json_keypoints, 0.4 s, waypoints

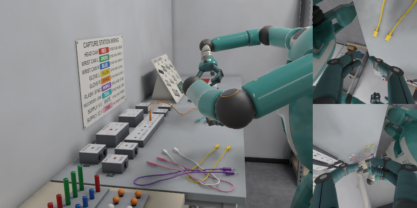R 415 -308 1003, -12 73 -67, -97 7 25, 25, tips 0 -22 129, 12 20 130, -12 21 130. L 328 -17 915, -43 -61 -67, 90 -24 -36, 16, tips 0 17 146, 12 -16 147, -12 -16 147. Base. Camera 287 1167 1275, 24 -94 -24, -97 -24 -3
{"right": {"points": [429.1, -396.0, 1082.9, 436.7, -309.3, 997.1, 392.9, -306.2, 1008.3], "thumb": [0.0, -21.7, 129.3], "index": [11.5, 20.4, 130.4], "middle": [-11.5, 21.0, 130.4]}, "left": {"points": [379.0, 56.7, 995.5, 344.3, -20.9, 908.9, 311.6, -12.3, 921.8], "thumb": [0.0, 17.3, 145.5], "index": [11.5, -16.0, 146.6], "middle": [-11.5, -16.0, 146.6]}, "base": [0.0, 0.0, 0.000]}

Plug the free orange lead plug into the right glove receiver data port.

{"right": {"points": [429.0, -396.4, 1082.8, 437.2, -310.0, 997.0, 393.1, -306.8, 1008.1], "thumb": [0.0, -22.5, 129.3], "index": [11.5, 20.3, 130.5], "middle": [-11.5, 20.8, 130.2]}, "left": {"points": [379.8, 56.4, 995.3, 345.0, -21.1, 908.6, 312.3, -12.5, 921.7], "thumb": [0.0, 17.6, 145.6], "index": [11.5, -16.3, 146.7], "middle": [-11.5, -16.3, 146.7]}, "base": [5.2, -53.3, -0.002]}
